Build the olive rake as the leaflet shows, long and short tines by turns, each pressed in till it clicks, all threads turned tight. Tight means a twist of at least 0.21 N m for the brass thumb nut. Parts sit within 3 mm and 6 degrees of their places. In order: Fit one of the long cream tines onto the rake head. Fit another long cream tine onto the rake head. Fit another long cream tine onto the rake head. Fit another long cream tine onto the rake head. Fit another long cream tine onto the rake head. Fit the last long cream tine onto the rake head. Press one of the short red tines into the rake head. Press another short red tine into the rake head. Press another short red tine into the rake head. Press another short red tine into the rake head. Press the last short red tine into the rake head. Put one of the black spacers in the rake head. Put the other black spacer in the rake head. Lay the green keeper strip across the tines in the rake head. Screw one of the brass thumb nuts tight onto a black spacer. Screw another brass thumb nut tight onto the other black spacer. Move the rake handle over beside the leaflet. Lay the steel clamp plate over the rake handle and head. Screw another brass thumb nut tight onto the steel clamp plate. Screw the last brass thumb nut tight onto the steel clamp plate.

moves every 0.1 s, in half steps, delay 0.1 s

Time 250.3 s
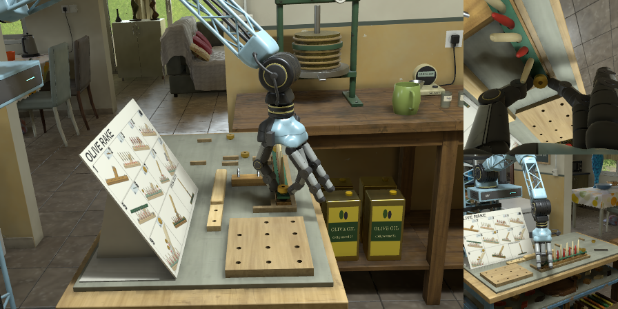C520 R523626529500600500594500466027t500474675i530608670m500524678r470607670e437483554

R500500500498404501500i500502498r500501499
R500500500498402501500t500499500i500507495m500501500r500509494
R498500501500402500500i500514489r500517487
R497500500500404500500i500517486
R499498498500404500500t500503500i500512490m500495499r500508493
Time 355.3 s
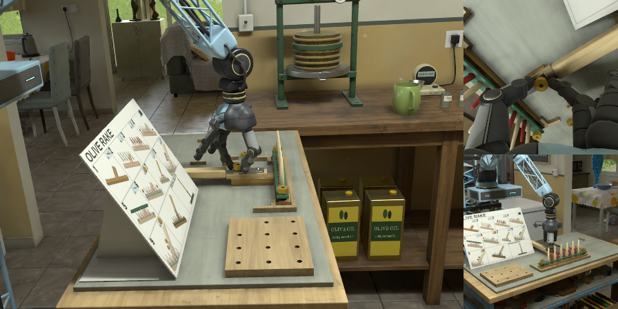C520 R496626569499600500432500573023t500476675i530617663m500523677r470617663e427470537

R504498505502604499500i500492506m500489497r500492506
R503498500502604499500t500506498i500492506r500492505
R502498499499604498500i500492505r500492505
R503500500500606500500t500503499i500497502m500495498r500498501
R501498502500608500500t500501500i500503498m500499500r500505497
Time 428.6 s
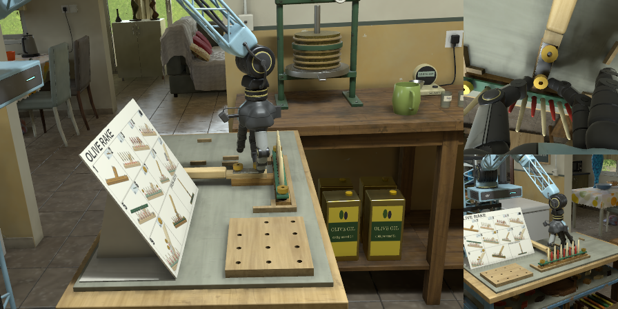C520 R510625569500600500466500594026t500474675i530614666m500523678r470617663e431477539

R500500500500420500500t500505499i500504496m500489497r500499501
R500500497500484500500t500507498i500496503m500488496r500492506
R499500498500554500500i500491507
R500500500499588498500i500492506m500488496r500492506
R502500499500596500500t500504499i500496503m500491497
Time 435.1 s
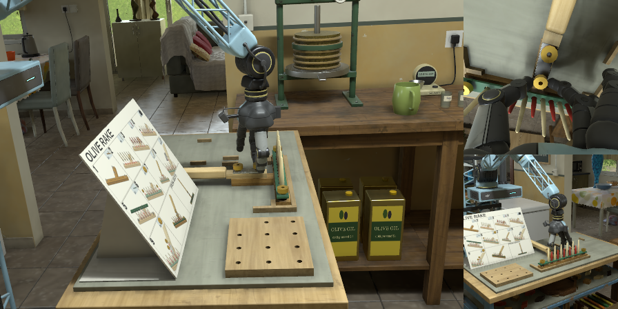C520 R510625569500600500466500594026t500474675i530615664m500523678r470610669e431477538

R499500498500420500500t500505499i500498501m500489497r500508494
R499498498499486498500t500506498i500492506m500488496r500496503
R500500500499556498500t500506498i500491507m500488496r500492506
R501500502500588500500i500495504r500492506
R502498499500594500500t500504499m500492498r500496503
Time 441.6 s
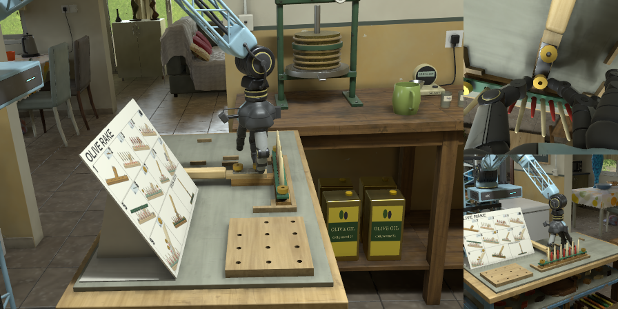C520 R510625569500600500466500594026t500474675i530619662m500523678r470613666e431478538

R499500498500420500500t500504499i500498502m500491498r500506495
R499500498500486500500t500507498i500492506m500488496r500496503e500506487
R499500498500556500500r500492506
R500500500500588500500t500506498i500492506m500489496
R500500500500594500500t500505499m500492498
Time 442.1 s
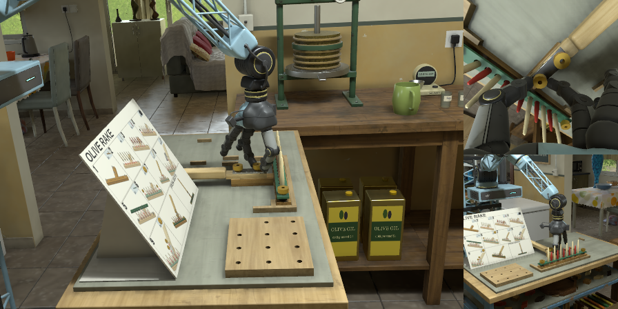C520 R510625569500600500453500588022t500475675i530615664m500520677r470616664e431478537

R500498500500594500500t500502500i500501500m500498500r500502498
R500498500500580500500t500499500i500504497m500501500r500505496
R498500501500516500500m500501500
R498500501500446500500m500502500r500503498
R497500500500414500500t500500499
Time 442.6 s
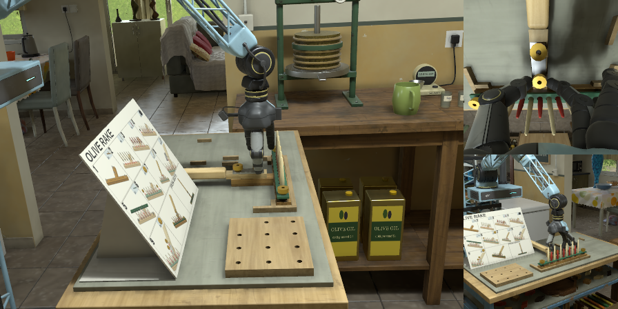C520 R510625569500600500499500600025t500473675i530616664m500521678r470618662e431476542

R500500500500408500500t500500501i500508493m500499500r500506495
R500500503500408500500t500503500i500506495m500494499r500503498
R500500500500420500500t500506499i500498502m500490497r500496503
R500500497500484500500t500507498i500492506m500489496r500492506
R500500497500554500500i500492506
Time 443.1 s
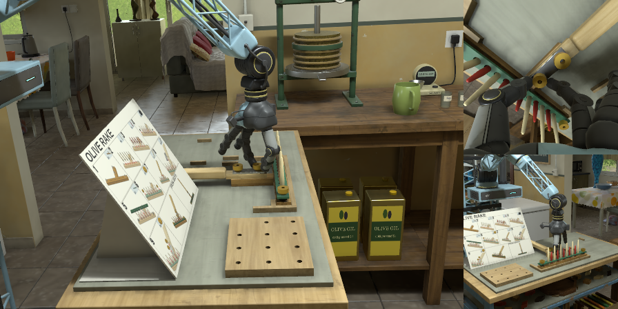C520 R510625569500600500430500571023t500474676i530620661m500520678r470620661e431480534

R499500498500590500500i500492506m500490497r500492506
R500500500500596500500t500503499m500493498r500495504e503484539
R500500500500596500500t500501500i500501500m500498500r500500501
R497500500500582500500t500501500i500504497m500501500r500504497
R497500500500518500500t500499500m500502500
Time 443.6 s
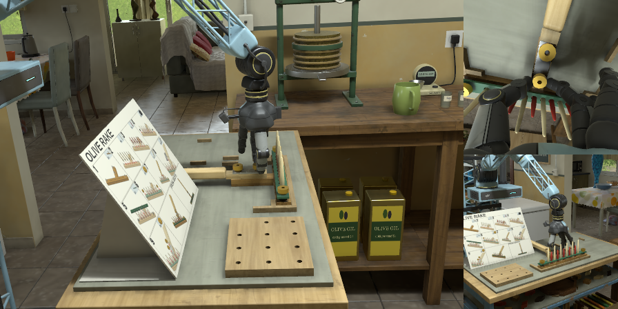C520 R511626569500600500502500600023t500474676i530613667m500520678r470613667e431475543

R497500500500448500500r500505496
R500500500500414500500m500502500r500504496
R500500500500408500500i500509492m500500501r500512490
R498500501498408501500t500504499i500507495m500495499r500508493
R499498498500420500500t500507498i500499501m500490497r500504496
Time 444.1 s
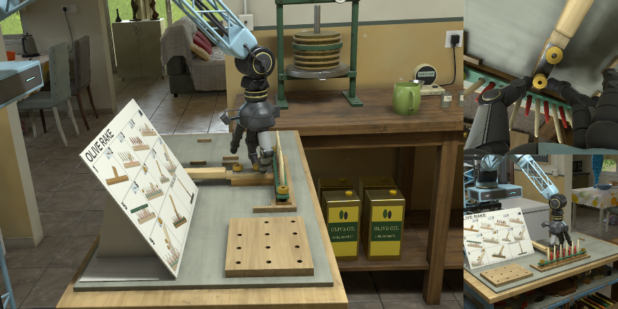C520 R510626569500600500450500586026t500473676i530619661m500522678r470617664e431479535

R500500500500484500500t500508498i500492506m500488496r500497502
R500500500500554500500i500492506r500494505
R500500500500588500500i500492506r500495504
R500500500500594500500t500505499m500492498
R500500500500594500500t500502499i500500501m500498499r500501499
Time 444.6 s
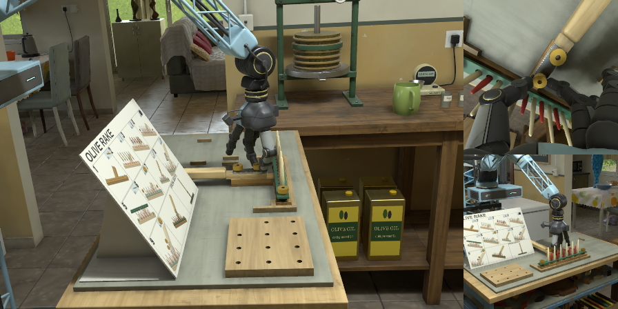C520 R510626569500600500468500595021t500475675i530613666m500520678r470611668e431477540

R498500501500582500500t500500499i500504497m500501500r500503498
R498500501500518500500t500499500m500501500r500503498
R498500501500446500500m500502500e498510468
R497500500500412500500t500500499
R497500500500408500500t500499500i500509492m500499500r500512490
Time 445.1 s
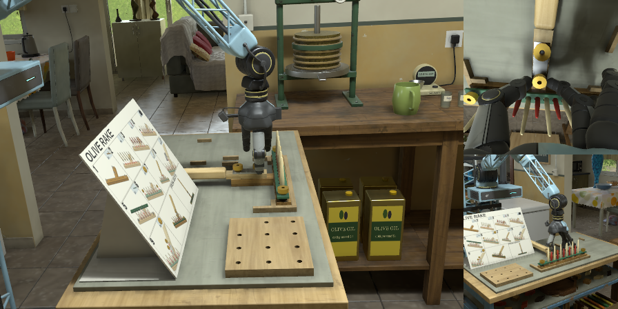C520 R510626568500600500482500598025t500473675i530615664m500521678r470613667e431477539

R498500501500408500500t500503499i500507495m500494498r500510492
R500500500500420500500t500506499i500499501m500489497r500504496
R500500497500482500500t500507498i500492506m500488496r500495504
R500500497500548500500i500492506r500492506
R502500499500580500500i500492506r500492506
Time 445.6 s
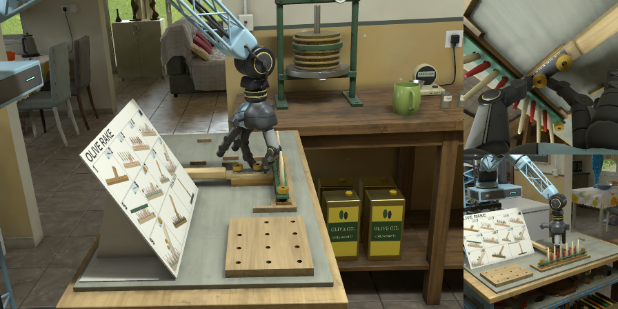C520 R510626569500600500437500578022t500475675i530616664m500520677r470618662e431479535

R500500500500586500500t500504499m500492497r500495503
R499500498500586500500t500502500i500501500m500498500r500502499
R500498500500580500500t500499500i500504497m500501500r500506496
R498500501500550500500m500501500r500505496
Rm500501500
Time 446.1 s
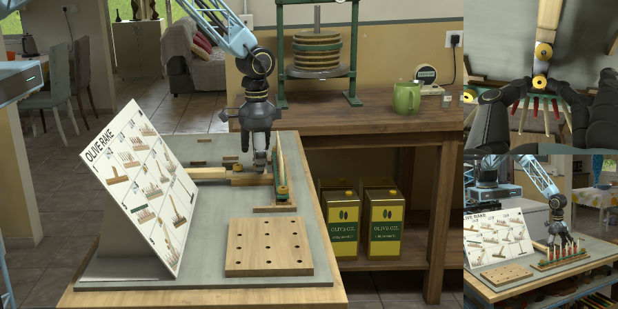C520 R511626569500600500507500600024t500473675i530614666m500520678r470617663e431475544

R498500501500502500500t500500499i500499500m500501500
R500498500i500499500m500501500
Ri500499500
Ri500501499
R499500498500482500500i500504497
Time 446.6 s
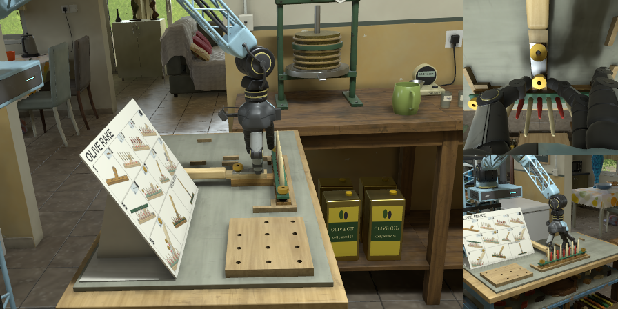C520 R510626569500600500510500600026t500472675i530605672m500522678r470618662e431475544

R499500498500448500500i500507495
R498500497500424500500i500508495
R499500496500416500500
R499500498500416500500t500500501i500519485r500507494e496520457
R499498498500416500500t500502501
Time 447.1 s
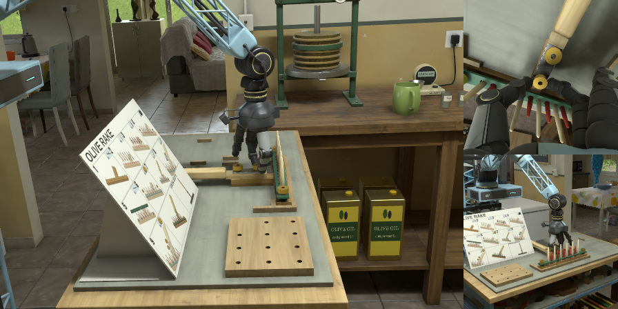C520 R510626568500600500454500589027t500472674i530609669m500523678r470618662e431479535

R499500498500456500500m500500501r500506495
R500500500500528500500t500503501m500499500
R502500499500578500500t500499500m500496499
R501500502500592500500t500503499i500502498m500491497r500496504
R500500500500594500500i500502498m500492497r500496504
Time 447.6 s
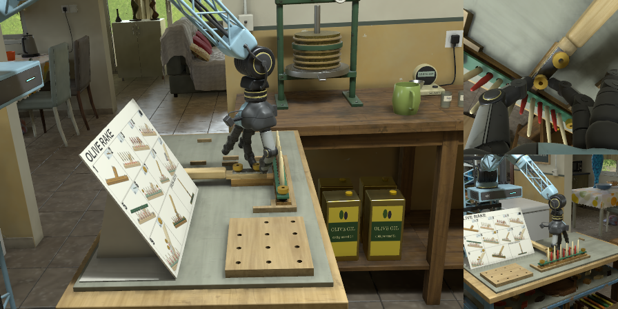C520 R510626568500600500461500592026t500474676i530620661m500523678r470625657e431477538

R500498500500592500500t500501500i500503497m500498499r500498502
Rt500499500i500503497m500503500r500501499
R500498500500476500500t500498501i500507494m500505501r500503497
R499500498500424500500m500505501
R499500498498408501500t500498501
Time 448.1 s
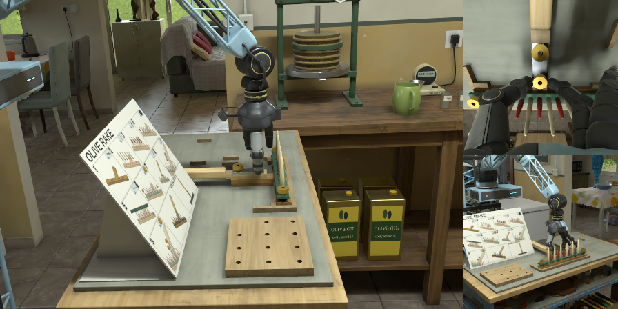C520 R510625568500600500491500600027t500473676i530620661m500523678r470623658e431476540

R500500500500406500500t500501500i500503497m500498500e498522453
R500500500500408500500t500504499i500499501m500493498r500497502
Rt500504500i500500499m500497500r500501500
R498502501500524500500t500503499i500499500m500496499r500499501
R499502498500576500500t500505498i500497503m500491497r500496503
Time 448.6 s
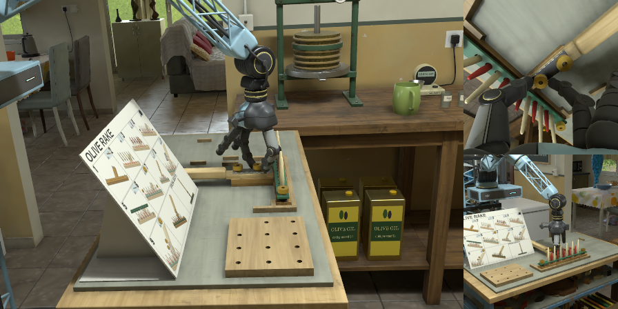C520 R510625568500600500433500574026t500475676i530623658m500524678r470623658e431479533

R500500500500592500500t500501500i500505496m500499500r500501500
R500498500500594500500t500497500i500505496m500504500
R501498502500594500500t500496501
R501500502500550500500t500496500m500504500
R500500500500476500500t500497500m500502500
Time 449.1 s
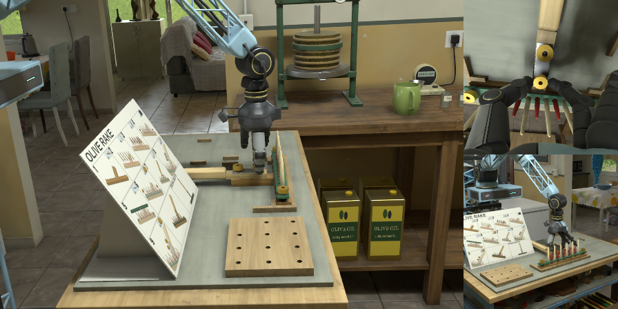C520 R510626568500600500509500600029t500473676i530624658m500525678r470625657e431475543

R499500498500424500500m500500501
R498500497500408500500t500501500m500499500
R499500498500406500500t500504500m500497500e497522451
R500500500500408500500t500502500m500497499
R500500500500450500500t500505499i500498502m500492498r500496504
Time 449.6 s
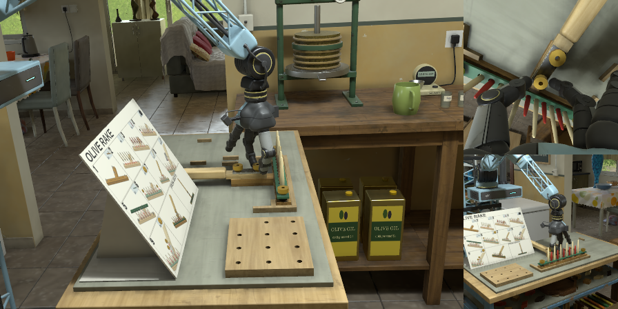C520 R510625568500600500442500581029t500472676i530624657m500525678r470625657e431480532

R498500501500524500500t500502500i500500499m500497500r500499500
R500500500500576500500m500497499
R500498500500592500500t500504499i500498501m500495498r500498502
R500498500500594500500t500502499i500501499m500498499r500499501
R501498502500592500500t500499500i500504497m500501500r500499501
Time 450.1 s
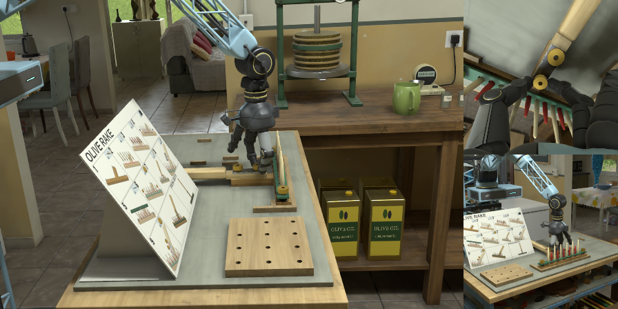C520 R510626568500600500478500597024t500475676i530619662m500522677r470623658e431476540

hold
R500500500500476500500t500498500m500502500r500503497
R499500498500424500500r500505496
R498500497500408500500
R499500498500406500500i500501498m500501501r500506494
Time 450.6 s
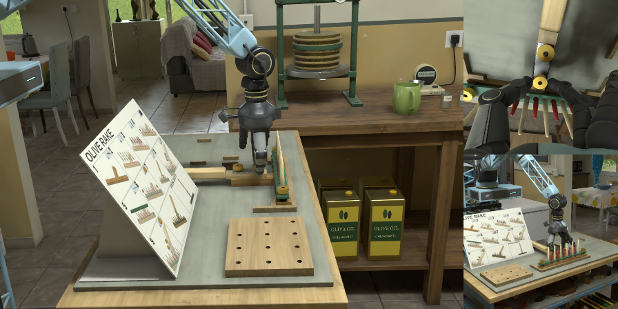C520 R510625568500600500474500597028t500473676i530623658m500524677r470619662e431478537

R500500500500408500500t500503499i500500499m500496499r500503497e498522456
R500500500499450498500t500506499i500495504m500492498r500498501
R500502500500524500500t500508498i500493506m500489497r500495504
R500500500500576500500i500492506r500493505
R500500500500592500500t500507498i500492506m500490497r500494504
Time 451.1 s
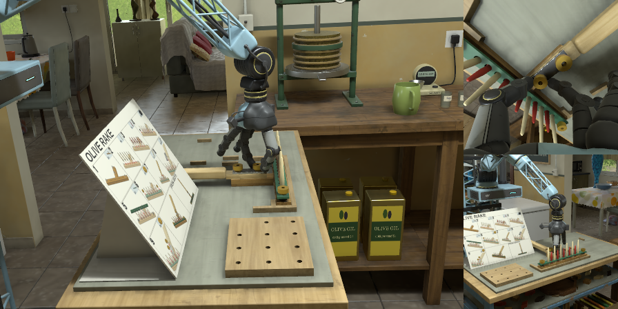C520 R510626568500600500445500584023t500476675i530619662m500522677r470615665e431479535

R500498500500594500500t500503499i500499501m500495499r500501500
R500498500500594500500t500499500i500505497m500501500r500507495
R500498500500552500500
R500498500500476500500t500499500m500501500
R499500498500424500500m500501500
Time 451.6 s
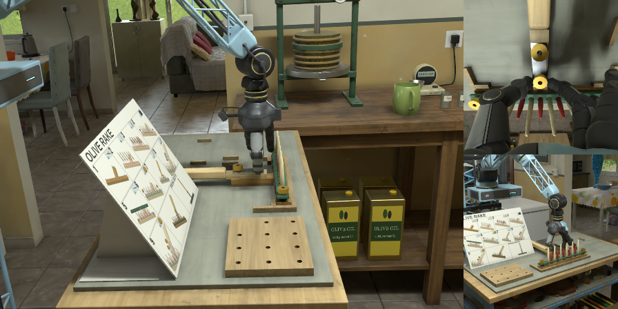C520 R510625568500600500507500600025t500474675i530620661m500523678r470614666e431476542

R499502498500408500500i500500499e498522453
R498502501500406500500i500504496m500499500r500510492
R499500498500406500500t500503500i500502498m500494499r500508493
Rt500506498i500495504m500490497r500503497
R500500500500520500500t500507498m500488496r500495504
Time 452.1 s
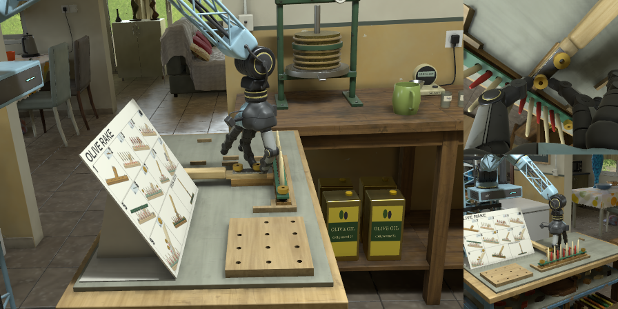C520 R510626568500600500431500572026t500475675i530622659m500524678r470620661e431481531

R500500497500568500500i500492506r500493505
R500498500499584498500t500506498i500492506r500494504
R500498500500586500500t500503499i500498501m500495498r500501500
R500498500500586500500t500499500i500504497m500501500r500507495
R500498500500566500500
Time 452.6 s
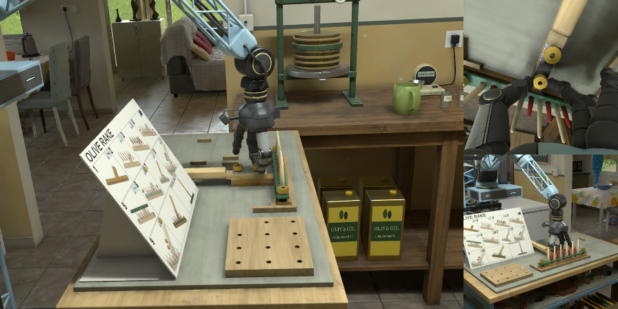C520 R510626568500600500488500599023t500476675i530612667m500522677r470608670e431476541

R500498500500532500500t500499500m500501500
Rt500499500m500501500
hold
hold
hold
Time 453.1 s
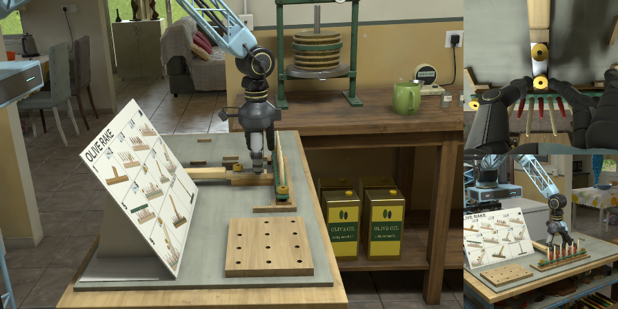C520 R510626568500600500510500599027t500473675i530617663m500523678r470616665e431475543

R498500501500460500500
R497500500500420500500
R499500498500406500500t500501499
R500500500500412500500t500501500i500501499m500501500r500501499e498522456
R500500500500444500500i500504497m500502500r500505496
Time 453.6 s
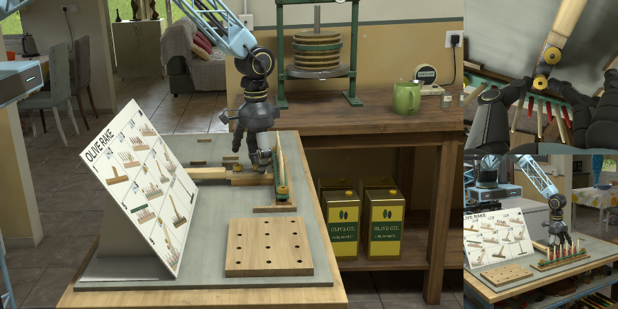C520 R510626568500600500456500590027t500473675i530617663m500523677r470616665e431479534

R500500500500480500500t500499501i500505496r500506495
R500500500i500504497
R500500500t500500501i500504496m500499501r500506494
Rt500504500m500496500
Rt500505500
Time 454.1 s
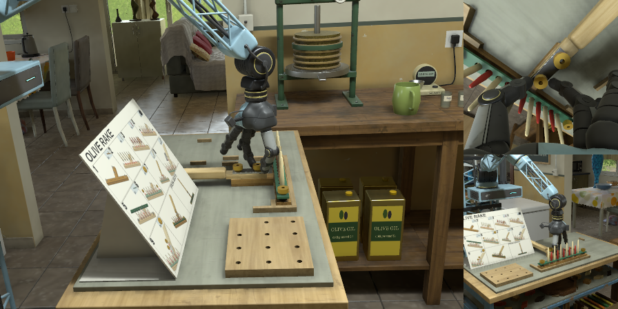C520 R510626568500600500442500581029t500473676i530623658m500525678r470621660e431480533

Rt500505500m500495500
Rt500505499i500500501m500492498
Rt500516494i500497503m500476490r500502498
Rt500526488i500493506m500461480r500498501
Rt500529486i500493506m500457476r500495504
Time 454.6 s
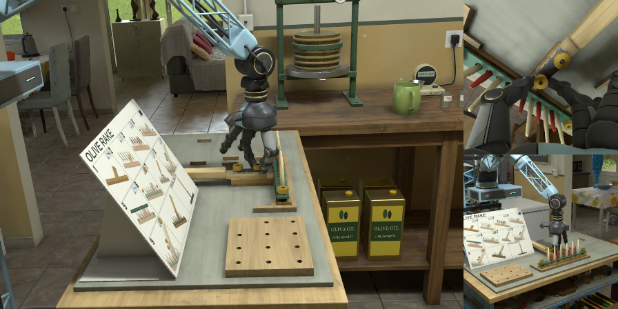C520 R510626568500600500442500581022t500477676i530622659m500522678r470617663e431480533

R499500498500506500500t500530486i500492506m500456476r500494504
R499500498500530500500i500492506r500496503
R497500500499552498500t500529487i500492506r500498502
R498498501497540500500i500492505
R497498500498516501500i500492505
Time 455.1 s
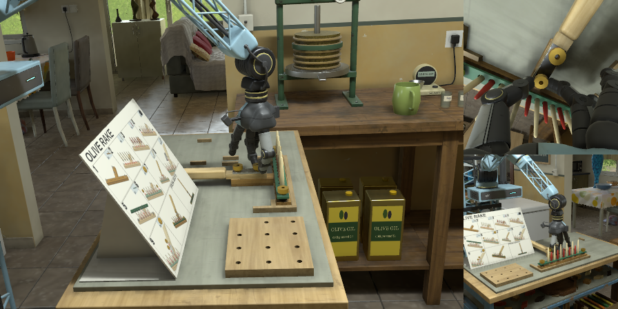C520 R510626568500600500465500594019t500478675i530611668m500520677r470608670e431478537

R497500500500504500500i500492505r500498501
Ri500492505r500496502
Ri500492505
R497498500500504500500r500496502
R497498500500522500500r500495503
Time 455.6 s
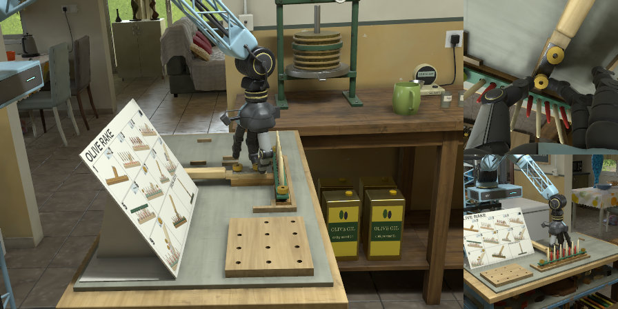C520 R510626568500600500467500595019t500478675i530599675m500520677r470604672e431478537

R498498501500538500500
R498498501498528501500
hold
hold
R498498501500516500500
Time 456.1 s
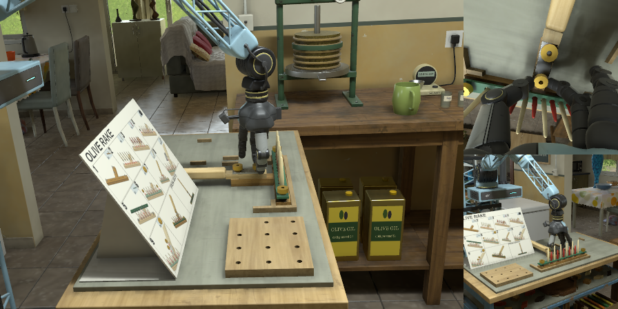C520 R510626568500600500484500599019t500478675i530598676m500520677r470600675e431477539

R498498501500528500500
R497498502499520498500
hold
R497498502500502500500
hold
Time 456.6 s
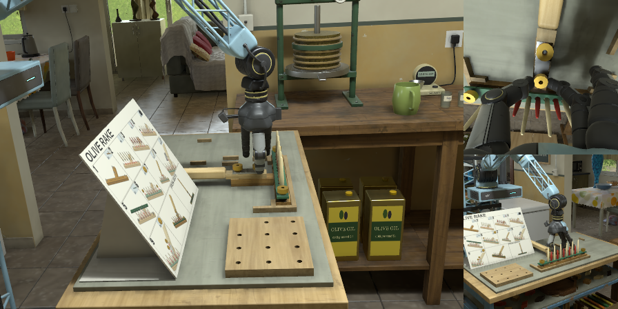C520 R510626568500600500497500600019t500478675i530598676m500520677r470600675e431476541

R498498501500504500500
R497498502500512500500
R497498502500520500500
R497498502500516500500
R498498501500508500500
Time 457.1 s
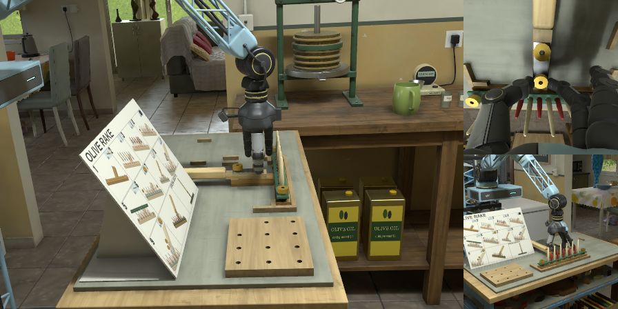C520 R510626568500600500506500600019t500478675i530598676m500520677r470600675e431476542

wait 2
Rt500515494m500477490
Rt500501500m500499500
Rt500499500m500501500
hold
Rt500500499
Rt500500499m500500499
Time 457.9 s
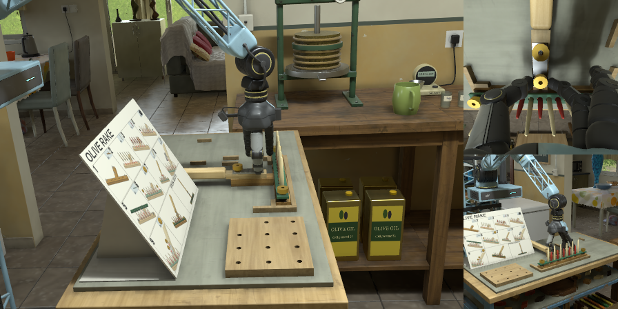C520 R510626568500600500508500600024t500475676i530598676m500522678r470600675e431475542

Rt500497500m500504500
R500500500t500497500
Rt500497499
R500500500t500499500i500505497r500504497
Ri500514491r500513491
Ri500516490m500501500r500515490
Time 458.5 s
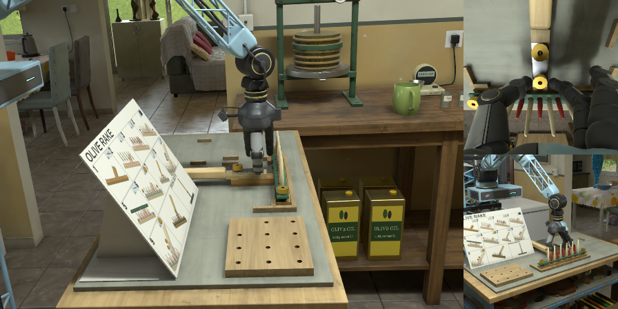C520 R510626568500600500508500600030t500472675i530600674m500525678r470601674e431476542

Ri500516489r500516489
Rt500499500i500514489r500512491
Ri500511491r500510492
R500500500500484500500
R500500500500454500500i500504497r500504497
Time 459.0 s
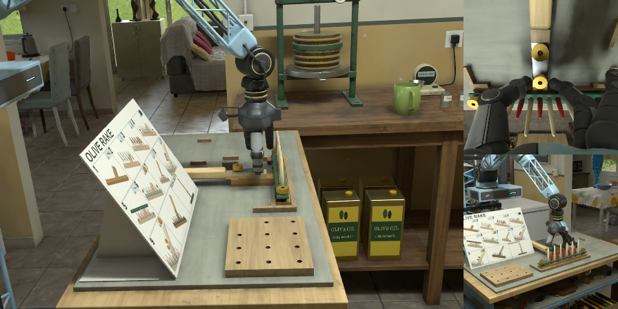C520 R510626568500600500506500600032t500471676i530622659m500526678r470621659e431476542

R499498498500432500500r500502498
R499500498500426500500
R497500500500426500500
R498500501500426500500
R500500500500444500500
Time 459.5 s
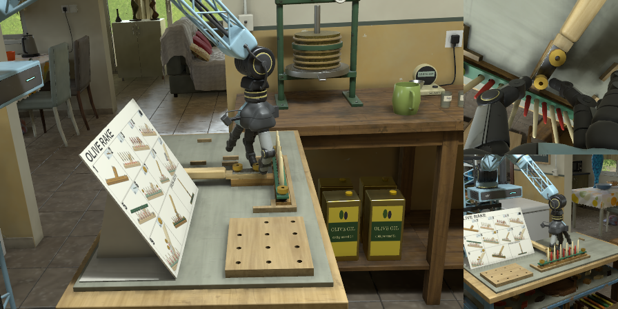C520 R510626568500600500446500584032t500471676i530624657m500526678r470624657e431479533

R500500500500474500500
hold
hold
Rt500503500m500497500
Rt500504500m500496500
Rt500504500m500496500
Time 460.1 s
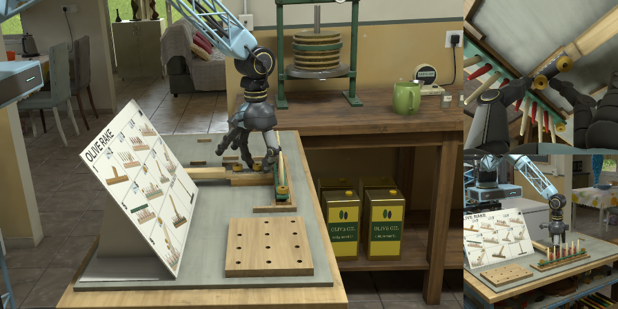C520 R510626568500600500431500573031t500472676i530624657m500526678r470624657e431480532

Rt500504500m500501500
Rt500504501
Rt500504501
Rt500505498i500498502m500488497r500498502
Rt500515493i500493506m500472489r500496504
Rt500525487m500458479r500493506
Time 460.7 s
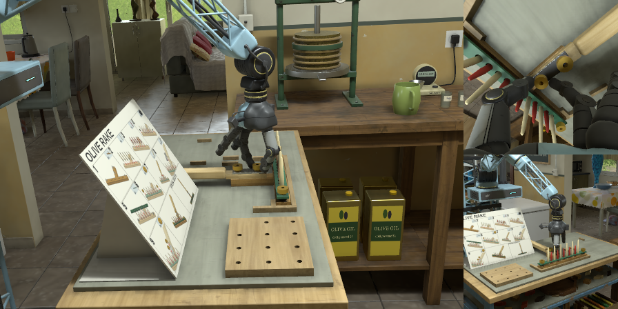C520 R510626568500600500431500573024t500477676i530623659m500524678r470623658e431480532

Rt500528486i500492506m500455476r500492506
Ri500492506r500492506
Ri500492506r500492506
R498498497497514500500i500492505m500456476r500492505e501498504
R499500498497542500500i500492505r500492505
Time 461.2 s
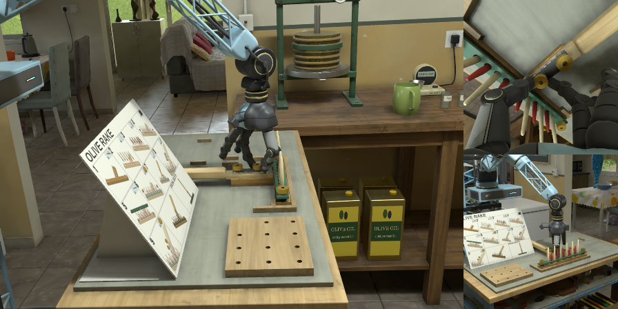C520 R510626568499600501436499577021t500478675i530611668m500522678r470612667e431481531

R497500500497548500500i500492505r500492505
R497498500497526500500i500492505m500458477r500492505
Ri500492504r500492505
R496498498499502498500r500491504
hold
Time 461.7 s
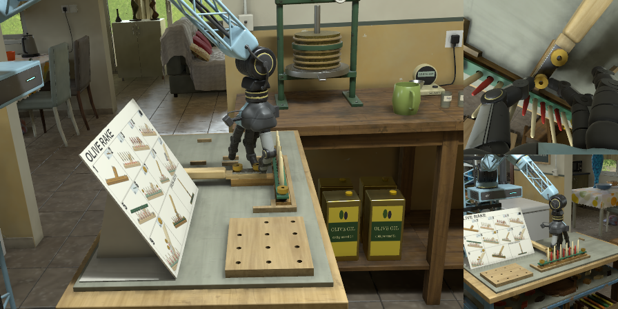C520 R510626568500600500453500589019t500479674i530599675m500521677r470600674e431479534

Ri500496502r500495502
R497498500500512500500
R497498500500532500500
R497498500500536500500
R497498500500522500500
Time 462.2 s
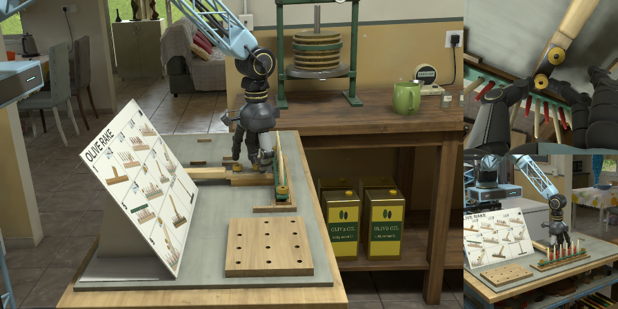C520 R511626568500600500468500595019t500478674i530595676m500521677r470595676e431478536

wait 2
Rt500520492m500468485
Rt500507498m500488496
Rt500499500m500500501
Rm500501500
Rt500500499
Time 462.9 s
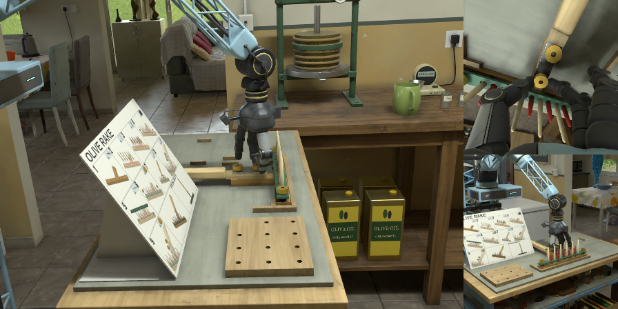C520 R511626568500600501471499596022t500477675i530595677m500522678r470595676e431478537

Rt500500499m500500499
Rt500498499m500502499
hold
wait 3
R500498500498464501500
R498498501498436501500t500498502i500530480m500500501r500530481
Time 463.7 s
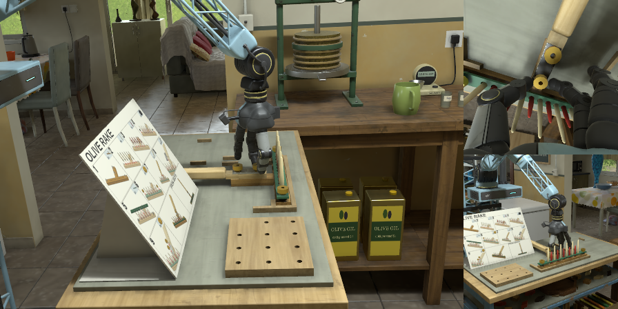C520 R510626568500600500469500595028t500474674i530595677m500525677r470595676e431478536

R500500500500452500500t500501502m500497501
hold
Rt500504500m500496500
Rt500505500m500495500
Rt500505500m500495500
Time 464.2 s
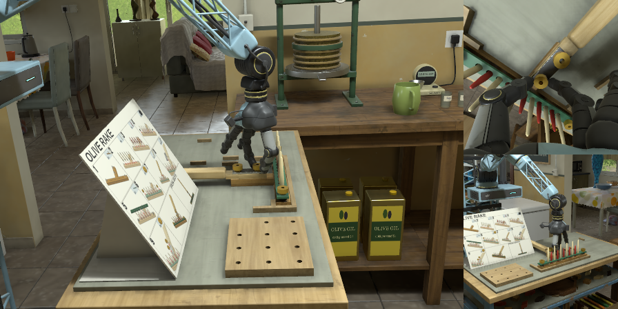C520 R510626568500600500443500582024t500475676i530624657m500522678r470624657e431479534

Rt500506498i500499501m500490497r500499500
Rt500518493i500495504m500472487r500496503
Rt500529485i500493506m500456474r500493506
Rt500532484i500492506m500453471r500492506
R499498498500504500500t500533483i500492506m500452470r500492506
